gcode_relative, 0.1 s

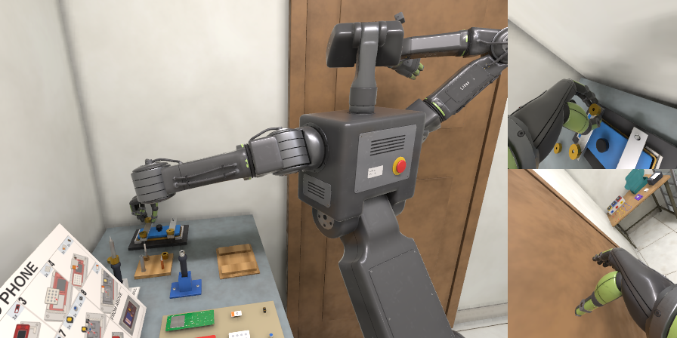R 216 -382 586, 82 -55 -14, -57 -80 -20, 96, tips 15 -12 123, 21 106 124, 4 106 125, -13 107 122, -28 104 102. L 538 488 62, -1 1 -100, -81 -58 0, 26, tips 15 -28 124, 24 -68 125, 6 -69 125, -10 -40 65, -22 -39 59. Base. Camera -529 609 578, 84 -45 -32, -48 -88 -2

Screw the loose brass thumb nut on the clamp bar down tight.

T1 G91 G1 X0.6 Y-0.4 Z-0.2
T2 G91 G1 X0.1 Y-1.0 Z0.1 A0.2 B-0.4 C2.9 S21.5
T2 M100 (thumb) 0.0 -7.7 -2.3
T2 M100 (index) 0.8 5.2 -0.9
T2 M100 (middle) 0.0 3.8 -2.0
T2 M100 (ring) 0.0 0.1 -1.3
